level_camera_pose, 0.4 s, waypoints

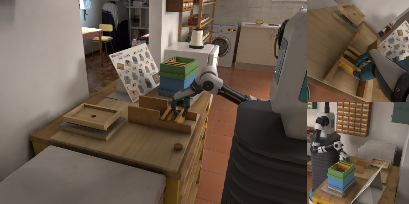R 132 502 961, 0 100 0, -94 0 35, 12, tips 15 33 125, 24 60 126, 6 60 126, -10 40 66, -22 39 59. Base. Camera 572, 1 42 91, 100 -1 0
R533625490500600500406500535012t500500500i500500500m500500500r500500500l500500500 B500500500

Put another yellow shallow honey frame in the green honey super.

R533619490500600500406500535000t503529488i498485494m499487494r500500495l501501496
